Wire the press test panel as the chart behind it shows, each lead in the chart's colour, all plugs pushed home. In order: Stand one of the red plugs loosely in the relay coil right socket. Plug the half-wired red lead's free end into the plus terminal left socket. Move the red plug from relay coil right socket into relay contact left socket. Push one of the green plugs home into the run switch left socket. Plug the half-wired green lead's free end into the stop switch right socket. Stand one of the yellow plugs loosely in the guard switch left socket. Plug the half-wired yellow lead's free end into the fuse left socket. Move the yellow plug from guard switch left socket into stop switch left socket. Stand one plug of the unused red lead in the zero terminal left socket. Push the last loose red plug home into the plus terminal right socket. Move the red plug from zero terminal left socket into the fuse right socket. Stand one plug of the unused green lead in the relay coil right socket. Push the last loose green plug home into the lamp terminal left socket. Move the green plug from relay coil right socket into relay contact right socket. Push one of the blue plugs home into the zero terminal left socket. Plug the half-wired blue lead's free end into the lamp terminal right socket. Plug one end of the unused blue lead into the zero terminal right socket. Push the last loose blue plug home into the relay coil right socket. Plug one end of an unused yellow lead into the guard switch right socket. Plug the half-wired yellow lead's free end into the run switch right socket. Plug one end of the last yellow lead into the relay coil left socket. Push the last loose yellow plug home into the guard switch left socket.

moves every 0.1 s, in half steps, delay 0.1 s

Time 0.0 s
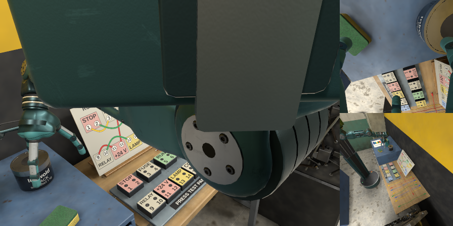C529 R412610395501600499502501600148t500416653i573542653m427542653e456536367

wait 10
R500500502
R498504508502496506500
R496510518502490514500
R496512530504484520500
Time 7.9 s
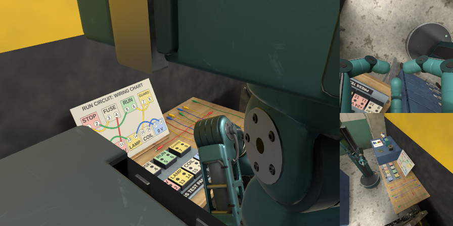C529 R546623371525597496433515427024t500480636i518510636m482510636e527615312

R497500500 B500500476
B500500486
B501500496
R499500502 B505500504
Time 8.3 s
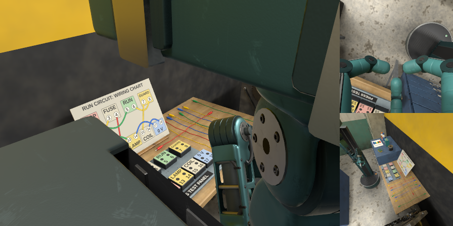C529 R551623369525597495428515432024t500480636i518510636m482510636e529615312

B512500511
B520500518
B528501524
B534501529
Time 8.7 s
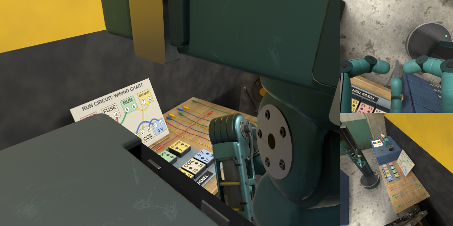C529 R552623374525597496431515429024t500480636i518510636m482510636e533615318

B540501532
R500500503 B546502537
B552502543
B556502546
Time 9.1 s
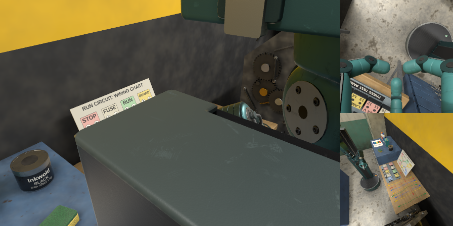C529 R556623391525597499439515422024t500480636i518510636m482510636e544615333

B560503549
B564503553
B567503554
B569504556
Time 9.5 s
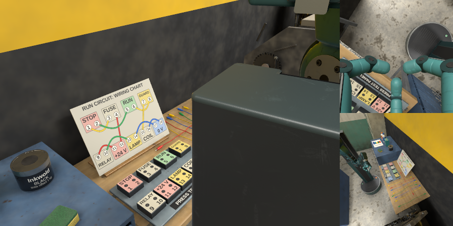C529 R559623415525597502452515414024t500480636i518510636m482510636e556615357

B571504559
B571504558
B571504557
B570504557
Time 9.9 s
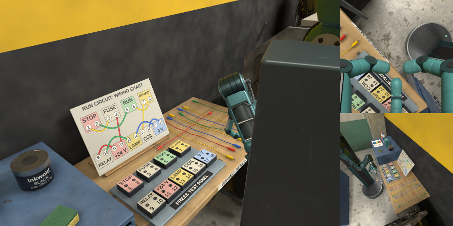C529 R558623439525597506466515407024t500480636i518510636m482510636e563615378

B568504555
B565504553
B563504551
B559503547
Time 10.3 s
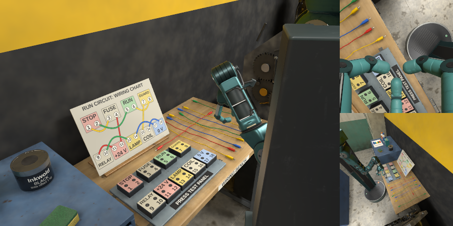C529 R551623469523597511485515402024t500480636i518510636m482510636e568615413

B554503542
B549503539
B544502535
B538502528
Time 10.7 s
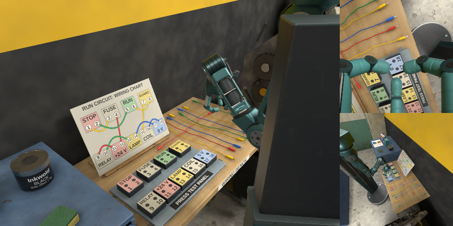C529 R542623488521597514498514401024t500480636i518510636m482510636e567615434

B531502524
B524501519
R502498496 B517501511
R502498496 B510501506
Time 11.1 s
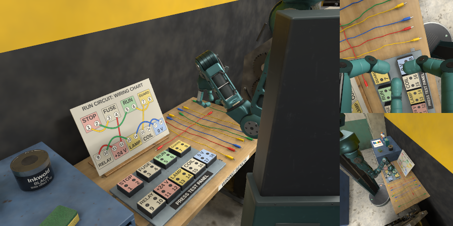C529 R537624498520597515505514401024t500480636i518510636m482510636e566615443

hold
hold
hold
hold
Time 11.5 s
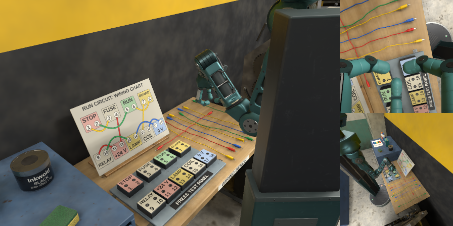C529 R537623500520597515506515401024t500480636i518510636m482510636e566615445

hold
hold
hold
hold
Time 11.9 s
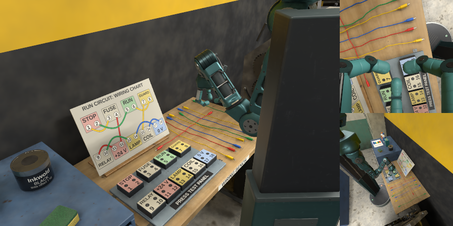C529 R537623500520597516506515401024t500480636i518510636m482510636e566615445

hold
R500506500e500506500
R500520500e500520500
R500538500e502536498
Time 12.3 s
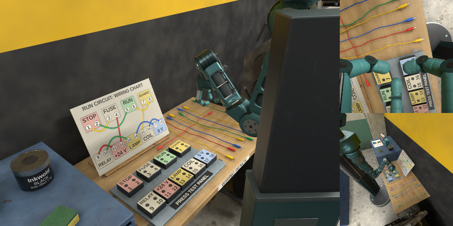C529 R537624499520597516506515401024t500480636i518510636m482510636e566615445

R500548500e504542498
R500550500e506542496
R500542500e502540498
R500534500e498540502
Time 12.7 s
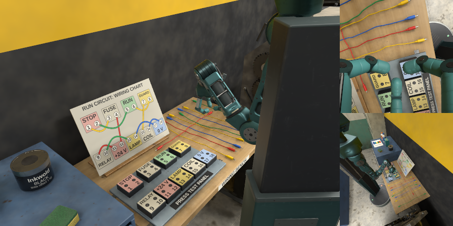C529 R537635499520597515506514401024t500480636i518510636m482510636e567626444

R500522500e492536506
hold
hold
hold
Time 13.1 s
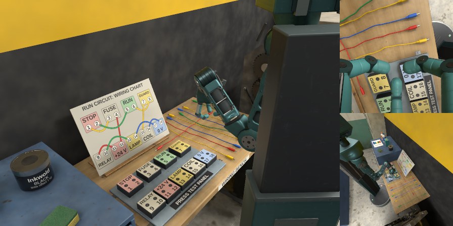C529 R537639499520597516506515401024t500480636i518510636m482510636e566630445

R500502500
hold
E505500
E526500
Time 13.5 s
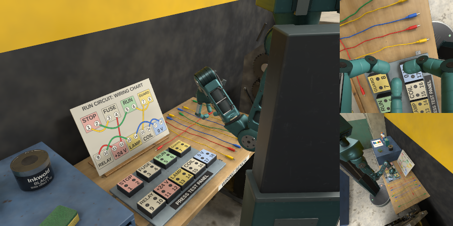C529 R537639499520597516506515401024t500480636i518510636m482510636e566630445

E558499
E590498
E611498
E614498
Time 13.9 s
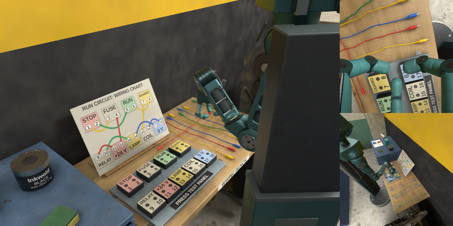C529 R537639499520597516506515401024t500480636i518510636m482510636e566630445

E599498
E567499
hold
hold
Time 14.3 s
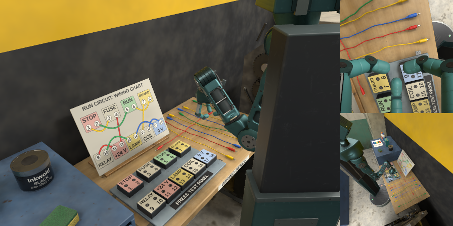C529 R537639499520597516506515401024t500480636i518510636m482510636e566630445

hold
hold
hold
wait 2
R500506500e500508500
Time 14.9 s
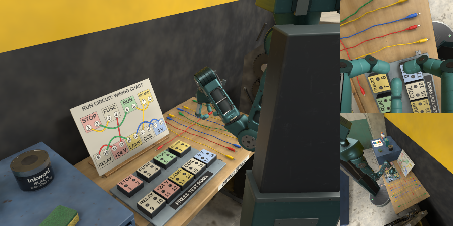C529 R537639499520597516506515401024t500480636i518510636m482510636e566630445

R500520500e500522500
R500536500e501536498
R500548500e505542497
R500552500e507542495
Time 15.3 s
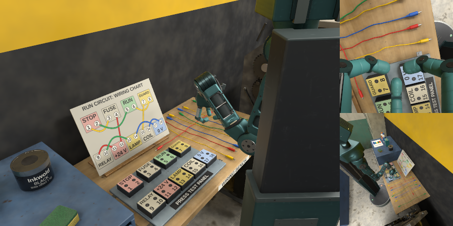C529 R537646499520597516506515401024t500480636i518510636m482510636e567637445

R500544500e504540498
R500538500e500540500
R500532500e496540502
R500522500e492534506
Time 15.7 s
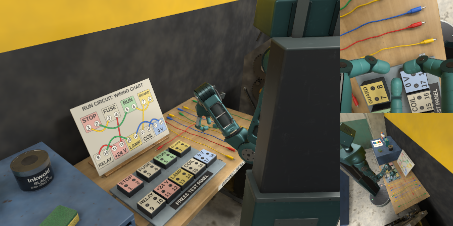C529 R537655499520597516506515401024t500480636i518510636m482510636e567645444

hold
hold
hold
hold
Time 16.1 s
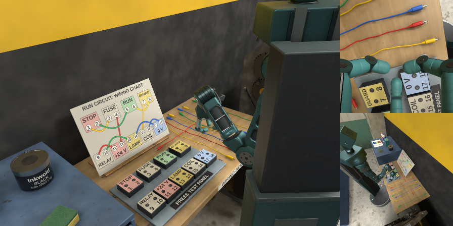C529 R537656499520597516506515401024t500480636i518510636m482510636e566648445

hold
R505504522501510514500
R510506542501522530500
R512508549500534544500
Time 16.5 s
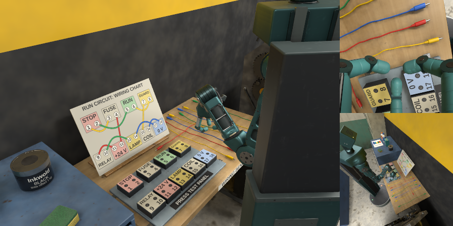C529 R537657502514598515500515401024t500480636i518510636m482510636e567648445

R513510547502544554500
R513508547501548558500
R512508546500548560500
R512510546500550557500
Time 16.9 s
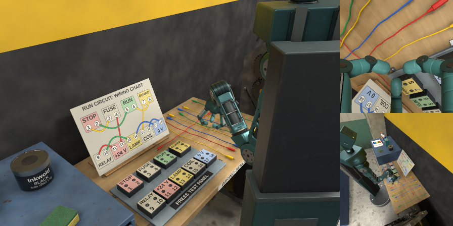C529 R539659514474595517458504409024t500480636i518510636m482510636e572648446

R511510543500550557500
R511510543498550556500
R511512543495552556500
R508510543495554556500
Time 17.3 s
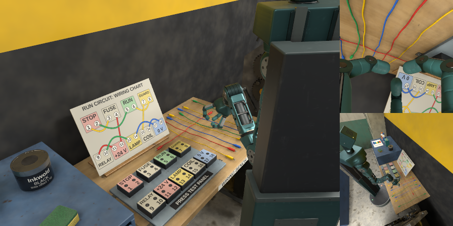C529 R540661524445578531431477432024t500480636i518510636m482510636e576649442

R508510540495554553500
R508510540495554553500
R507512542492554553500
R505512541492554553500
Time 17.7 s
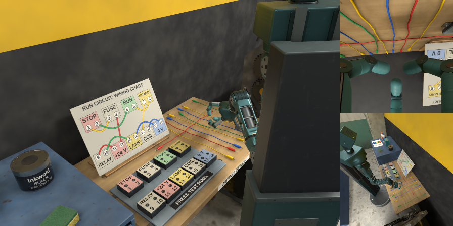C529 R541663534434554552425444464024t500480636i518510636m482510636e578649439

R505510541492556550500
R507510539489556551500
R504508539489556551500
R504508539489556551500
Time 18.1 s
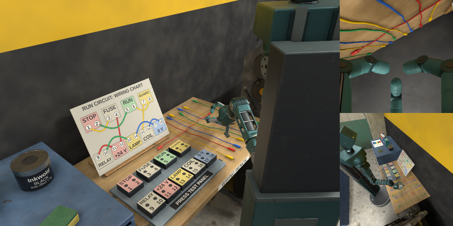C529 R542664543442537573441419494024t500480636i518510636m482510636e578649438

R504508539488558549500
R503508541486558548500
R501508540486558548500
R502506538485558547500
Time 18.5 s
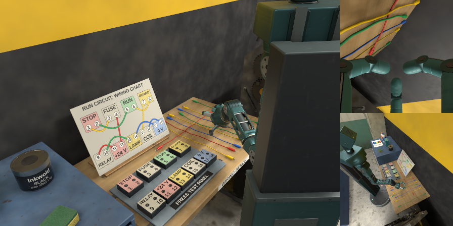C529 R544666553470527592484404523024t500480636i518510636m482510636e576649443

R504506539485558547500
R503506541483558546500
R503506541483558546500
R503504541483560546500
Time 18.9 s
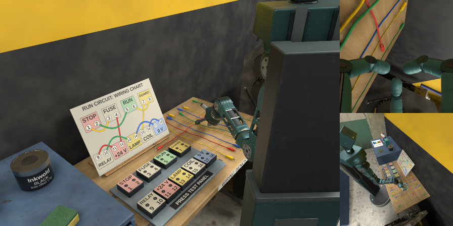C529 R545667562502534594530410532024t500480636i518510636m482510636e572647453

R503504541480560546500
R504504539480558546500
R505504541480558543500
R505504541480560543500
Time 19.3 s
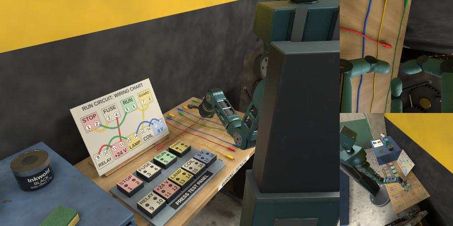C529 R546669571527552581570431521024t500480636i518510636m482510636e566642468

R504504542479560545500
R504504542477558543500
R505504541477558543500
R508504540477560543500
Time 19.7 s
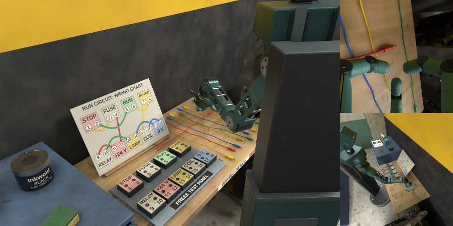C529 R547671579538575554591460493024t500480636i518510636m482510636e562632485

R507502539478556539500
R504500524488534524500
hold
R500500497499500502500
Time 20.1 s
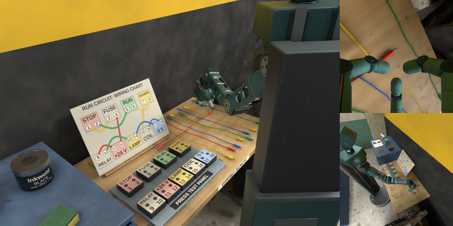C529 R548671584535587536592475471024t500480636i518510636m482510636e562624495

hold
hold
R500502500
hold
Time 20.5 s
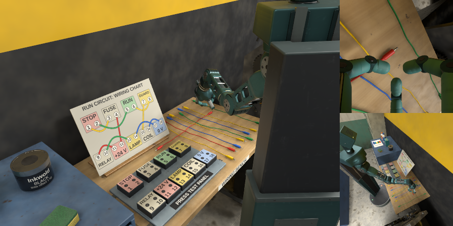C529 R548671584534587536592475471024t500480636i518510636m482510636e562624495

R500502500
hold
hold
hold
R505518509500496500500
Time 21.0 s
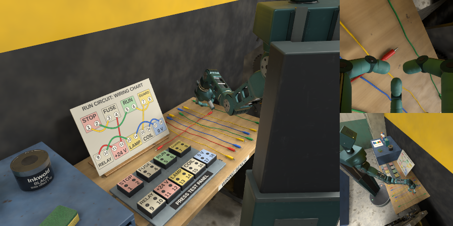C529 R548672584535587536592475471024t500480636i518510636m482510636e562624495

R510536519501490498500
R511548522503486500500
R508552519502486501500
R505544512
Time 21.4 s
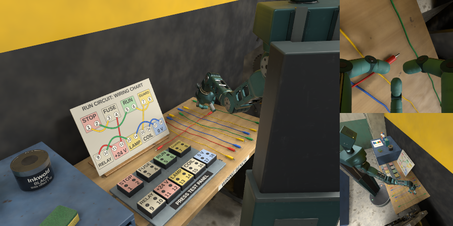C529 R550680588532586539594475478024t500480636i518510636m482510636e564621498

R502532504
R500520500
R498510499
hold
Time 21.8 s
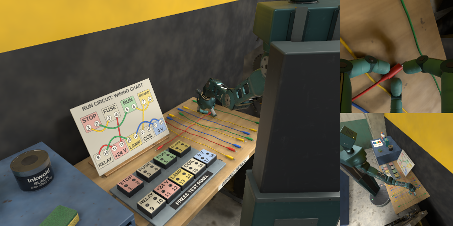C529 R550686589531586540595475480024t500480636i518510636m482510636e564620499

hold
R500504500t500502500i498499500m502499500
Rt500505500i496498500m504498500
hold
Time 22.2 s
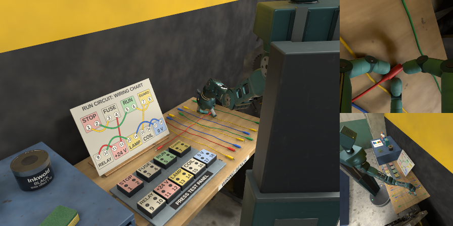C529 R550686589531587539595475480022t500481636i517510636m483510636e564620499

Rt500504500i496498500m504498500
Rt500499500i499500500m501500500
Rt500501498i497498498m503498498
Rt500504497i495497496m506497496
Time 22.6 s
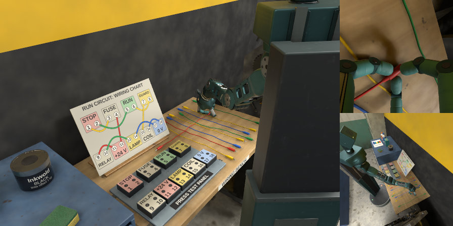C529 R550686589531587539595475480015t500484636i513508636m486508636e564620499

Rt500505497i494496496m507496496
R500500500
R500494500t500504498
R500488500i500500501m505497497
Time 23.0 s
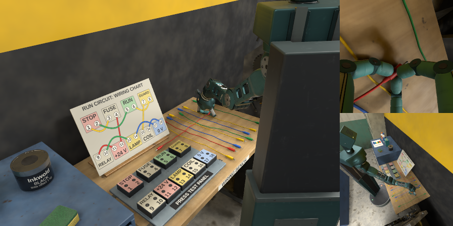C529 R550686589531587539595475480009t500486635i508505632m487507636e564620499

R500478500t500503499i501501502m504498498
R500470500
R500464500i501501501m504498497
R502466501
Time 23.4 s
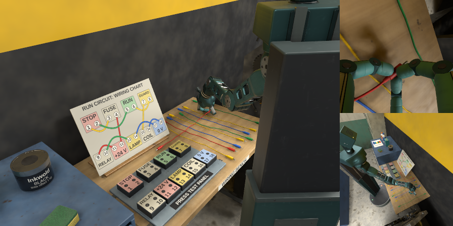C529 R550681589531586540595475480009t500486636i508505633m487507636e564621498

R502478501
hold
hold
Ri499500499
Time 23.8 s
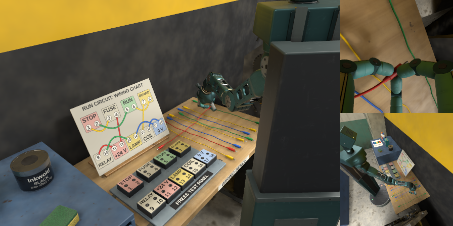C529 R550677589531586540595475480009t500486636i509505634m487507636e564621498

R501496498i499499499
R513474497502498501500t500503498i498499499m505497496
R527448496503496503500t500502499i500500501m503498498
R538422495506496508500i500501500m504498497
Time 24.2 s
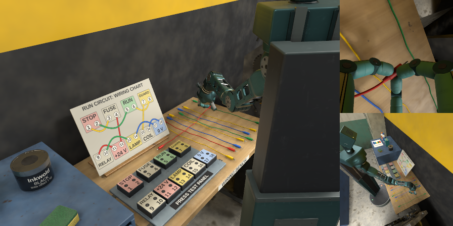C529 R552673589530586541595476481009t500486636i508505633m487507636e566623497

R545406493508494512500t500503498m505498497
R550400492510492513500i499500499m505497496
R552396494511492512500t500504497i498499499m506497495
R552396494511492512500t500505496i497499498m507496494
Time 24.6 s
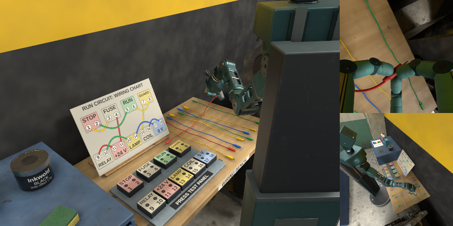C529 R560655588521586547597484484009t500486636i508505633m487507636e572625496

R553396492510492513500t500506496i497498498m509495494
R554396488510492513500
R558400480511492512500i499500500
R563418461511492512500t500505496i501501501m508496494
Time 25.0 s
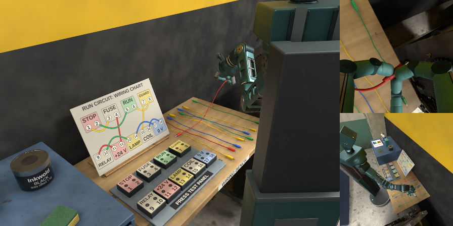C529 R573630585509582556599496490006t500486636i505503631m487507636e584622499

R568438442510492513500t500505497i502501502m507496494
R565476421510490513500t500504497i502502503m506496495
R558506411510492513500
R547520417508494512500
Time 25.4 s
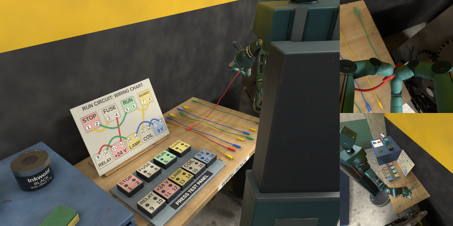C529 R587620571497577563600506497007t500486636i507504632m488507636e595627491

R536520431506494508500
R519514461503496505500
hold
Rt500503497m505497495
